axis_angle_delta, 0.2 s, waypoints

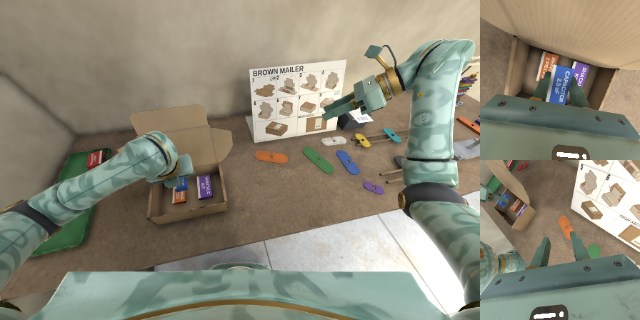R 534 -260 265, 19 66 -73, 89 -43 -16, 39. L 397 191 120, 29 9 -95, 28 -96 -1, 35. Base. Head 0 54. Camera 145 0 567, 58 0 -81, 0 -100 0

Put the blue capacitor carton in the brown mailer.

right position: 0.0 0.0 0.0; rotation: 0.98 -0.06 0.19 0.1
left position: 1.4 -4.7 -2.9; rotation: -0.12 -0.02 -0.99 3.7; gripper: 3.2
base: 0.0 0.0 0.0
head: 0.1 0.0
